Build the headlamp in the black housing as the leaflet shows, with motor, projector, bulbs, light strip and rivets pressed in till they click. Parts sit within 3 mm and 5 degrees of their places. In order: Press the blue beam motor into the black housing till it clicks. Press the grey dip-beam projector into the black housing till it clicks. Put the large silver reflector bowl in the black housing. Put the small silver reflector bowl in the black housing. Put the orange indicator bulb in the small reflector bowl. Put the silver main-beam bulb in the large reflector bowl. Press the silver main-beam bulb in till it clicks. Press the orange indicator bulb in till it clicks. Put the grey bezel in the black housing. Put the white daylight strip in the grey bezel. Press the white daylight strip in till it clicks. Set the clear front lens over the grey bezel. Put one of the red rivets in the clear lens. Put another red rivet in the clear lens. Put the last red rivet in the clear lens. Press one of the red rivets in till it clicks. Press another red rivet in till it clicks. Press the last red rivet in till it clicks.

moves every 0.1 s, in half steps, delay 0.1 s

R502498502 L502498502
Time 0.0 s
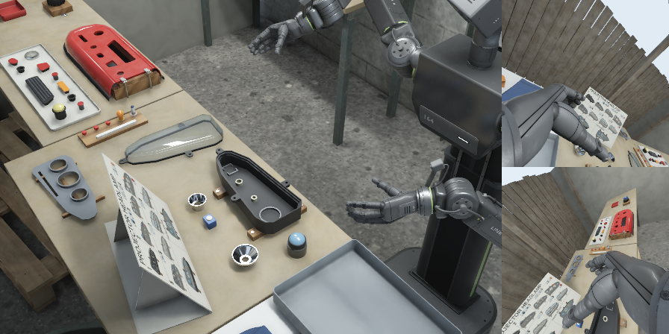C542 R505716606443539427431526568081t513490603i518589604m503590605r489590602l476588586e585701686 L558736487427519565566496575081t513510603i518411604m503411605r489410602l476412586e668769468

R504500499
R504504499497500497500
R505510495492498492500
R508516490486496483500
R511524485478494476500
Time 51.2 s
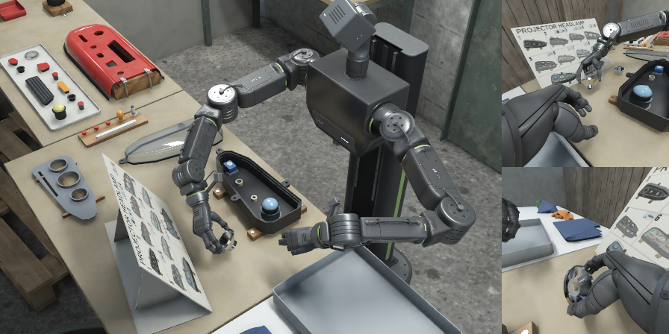C542 R475810522558580487479500402065t512503605i520580605m505581606r492535548l482534544e473771622 L523799508494584554599500511024t513479605i520442606m505443605r492466555l482468550e619778506

R533424564507484541500r500501499l500501499e481394553
R537444574507484541500e487404558
R541460581505482542500e493410559
R542474585505482542500
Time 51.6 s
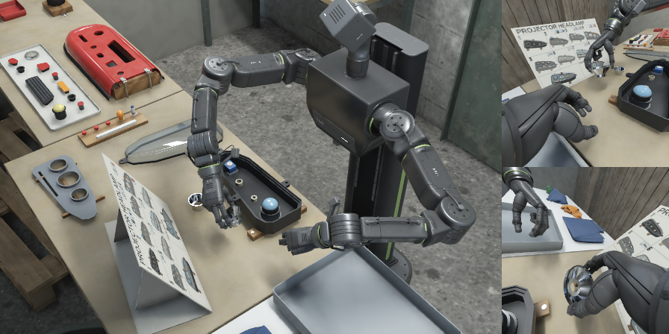C542 R480798534536593495487499401065t512503605i520580605m505581606r492536547l482535543e469753632 L523799508494584554599500511024t513479605i520442606m505443605r492466555l482468550e619778506

R544482586503482542500
R544490586503484542500
R545496590502484543500
R546504594502484543500e528422551
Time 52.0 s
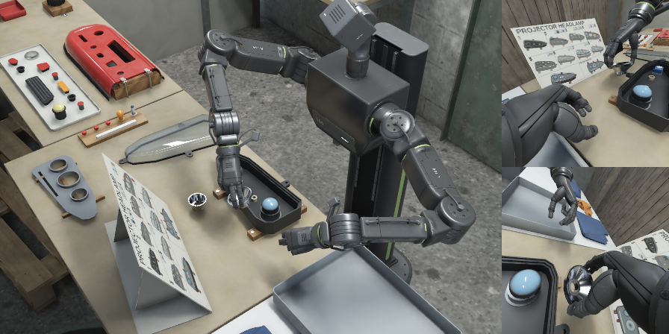C542 R487795549511599498498499400065t512503605i520580605m505581606r492536547l482535543e469737644 L523799508494584554599500511024t513479605i520442606m505443605r492466555l482468550e619778506

R548512596501484541500e531428546
R545528588500484537500e526448533
R537542574499486531500
R523554546501492520500
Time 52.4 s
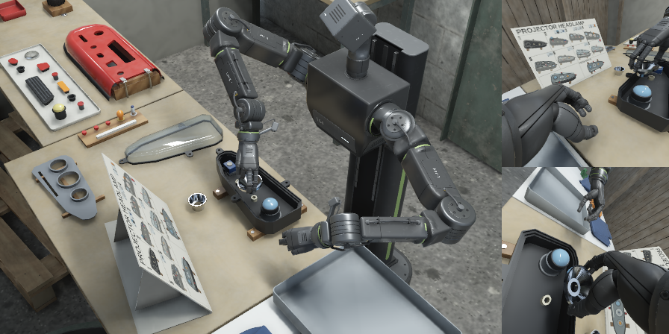C542 R494798565486599498508499400065t512503605i520580605m505581606r492536547l482535543e474724653 L523799508494584554599500511024t513479605i520442606m505443605r492466555l482468550e619778506

R511558522500496508500
R504548507
R503534503
R501518504
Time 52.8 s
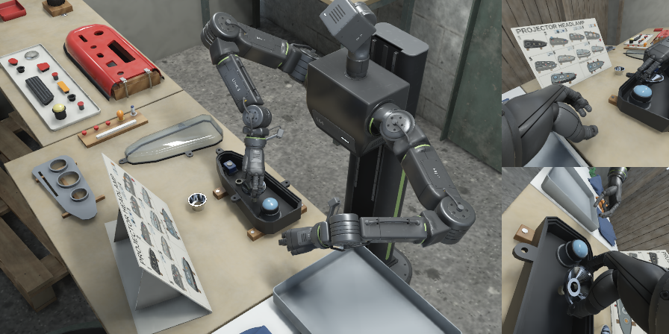C542 R496808569480598497510499401065t512503605i520580605m505581606r492536547l482535543e472727652 L523799508494584554599500511024t513479605i520442606m505443605r492466555l482468550e619778506

R500510502
R500504502
hold
hold
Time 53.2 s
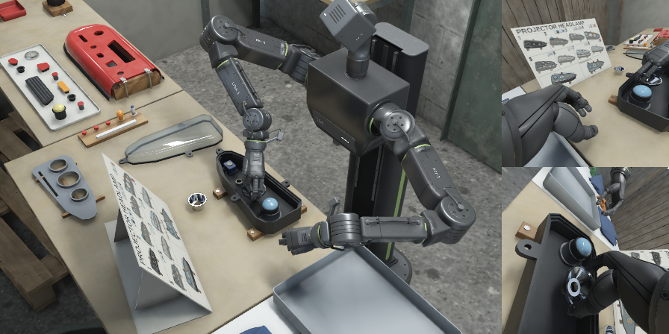C542 R496810569480598497510499401065t512503605i520580605m505581606r492536547l482535543e471730651 L523799508494584554599500511024t513479605i520442606m505443605r492466555l482468550e619778506

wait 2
R501500506
R501502506498500500500
R501504506
R501504504
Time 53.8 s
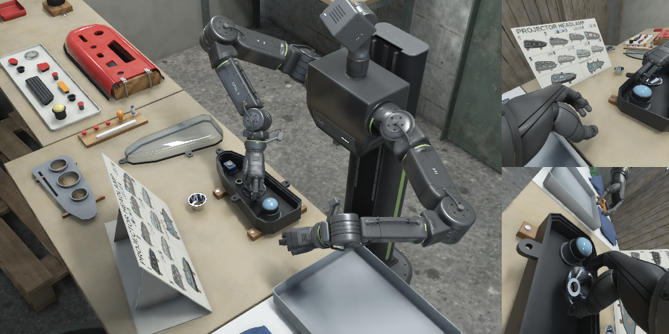C542 R496810569480598496510499401065t512503605i520580605m505581606r492536547l482535543e471730652 L523799508494584554599500511024t513479605i520442606m505443605r492466555l482468550e619778506

R501506504
R501506504
R501508504
R501508504
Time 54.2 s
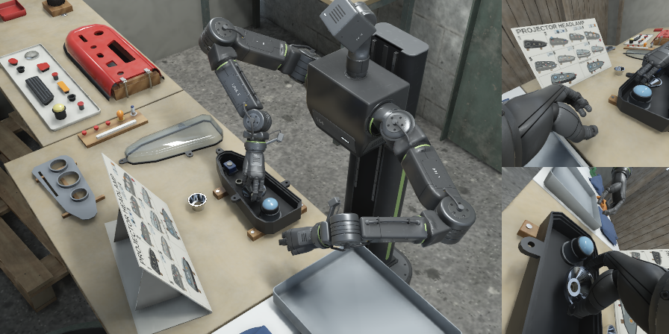C542 R496811569480598496511498401065t512503605i520580605m505581606r492536547l482535543e470731652 L523799508494584554599500511024t513479605i520442606m505443605r492466555l482468550e619778506

R500510502
R500510502
R500508502
R501508504
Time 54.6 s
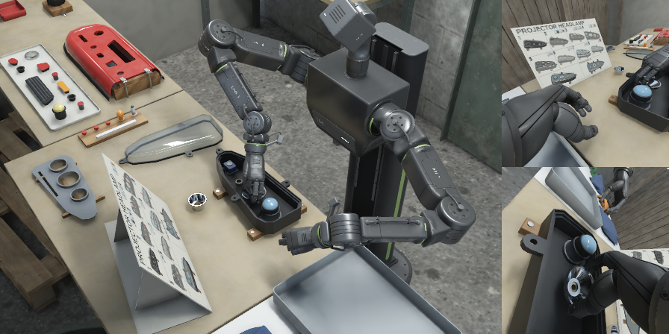C542 R496813569480598496510498401065t512503605i520580605m505581606r492536547l482535543e470733651 L523799508494584554599500511024t513479605i520442606m505443605r492466555l482468550e619778506

Rt500519499i499488501m500490500
hold
R500502502
hold
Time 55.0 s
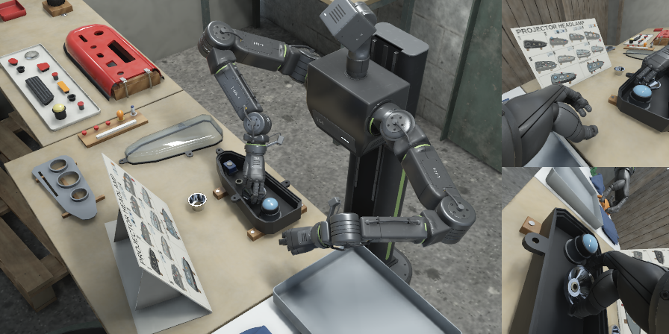C542 R496814569480598496510498401065t512503605i520580606m505580606r492536547l482535543e469734651 L523799508494584554599500511024t513479605i520442606m505443605r492466555l482468550e619778506

hold
Rt501510500i499495500m500496500
Rt500501500i500501500m500501500
Rt500499500
Rt500499500i500502500m500502500
Rt500498500i500502500m500502500
Rt500498500i500503500m500503500
Rt501494500i500504500m500504500r500500502l500498502
Rt501494500i500501500m500502500r500499503l500499502
Rr500498506l501498505
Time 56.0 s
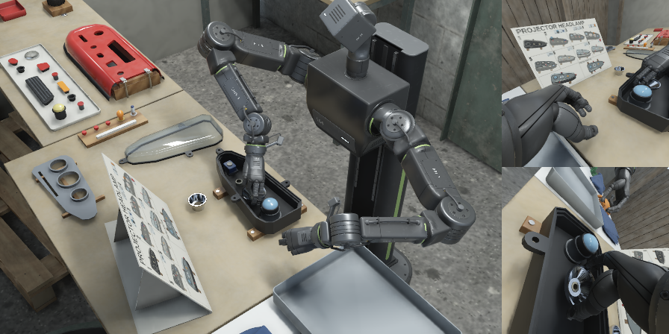C542 R496814569480598496510498401074t511498604i520585605m505585606r492536547l482535543e469734651 L523799508494584554599500511024t513479605i520442606m505443605r492466555l482468550e619778506

Ri500499500l501499503
R500488502r500500503e508484498
R500468502i500501500r500500503l500500501
R495450503500502500500t500504500i500497500m500496500l500500503
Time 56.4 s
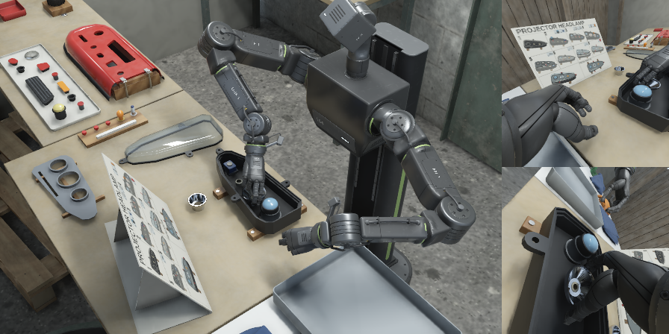C542 R496814569480598496510498401079t512494604i520584605m505586606r492534553l482533547e469733651 L523799508494584554599500511024t513479605i520442606m505443605r492466555l482468550e619778506

R484442504502504498500t500505501i500497501m500498500
R457446502500506492500t500502500i500498500r500500501e510476535
R426460500501510485500t500501500m500499500e492504545
R400476500500514482500t500508501i500496500m500496500r500500499l500500499e474538549
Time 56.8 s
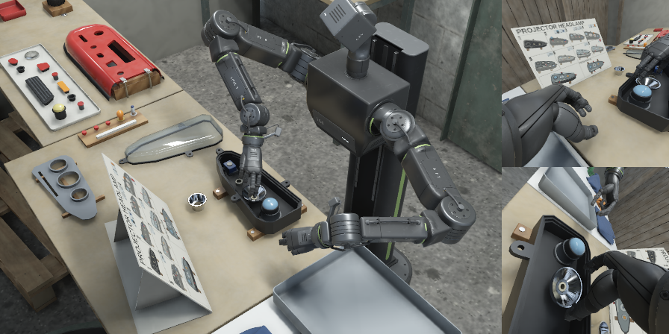C542 R493805569481598497509499400073t513497605i520582606m505583606r492534555l482533550e473726655 L523799508494584554599500511024t513479605i520442606m505443605r492466555l482468550e619778506

R385490500501516479500t500499500i500501500m500500499r499500500l501500500e467560542
R381504500500516482500t500507501i500497501m500496500r500500499l500500499e469562527
R383514500501516485500t500496499i500501500m500501500r500500501l500500501
R391528500500516490500
